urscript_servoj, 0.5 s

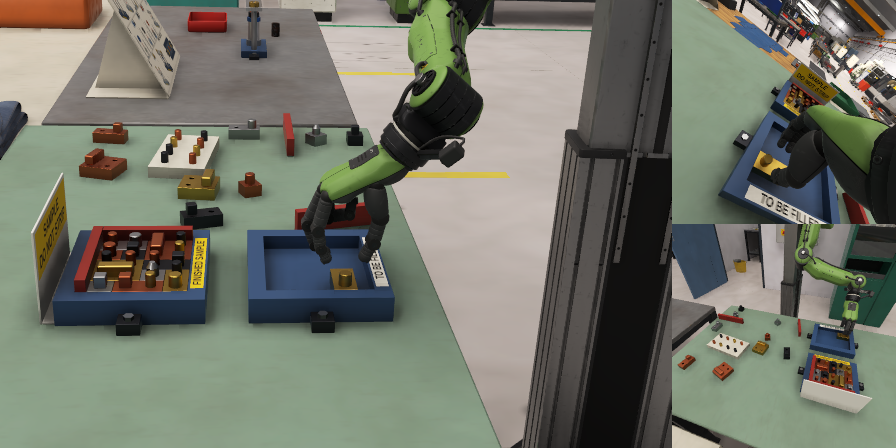R joints -8 40 87 -80 92, 358 -530 73, -1 -5 -100, 6 -100 5, 34, tips 14 22 124, 23 71 126, 6 71 126, -10 42 61. Torso joints 931. Base. Camera 1411 -564 558, -92 2 -39, 0 100 4
servoj([-0.1353, 0.7016, 1.5242, -1.3926, 1.6086])
rq_move(165)
set_thumb([0.014, 0.022, 0.124])
set_index([0.023, 0.071, 0.126])
set_middle([0.006, 0.071, 0.126])
set_ring([-0.010, 0.042, 0.061])
set_torso([0.931])
set_base([0.000, 0.000, 0.0000])

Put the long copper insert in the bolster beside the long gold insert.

servoj([-0.1384, 0.7153, 1.5591, -1.4358, 1.6155])
set_thumb([0.015, 0.022, 0.124])
set_index([0.023, 0.073, 0.126])
set_middle([0.007, 0.070, 0.125])
set_ring([-0.010, 0.041, 0.066])
set_base([0.000, 0.000, -0.0005])
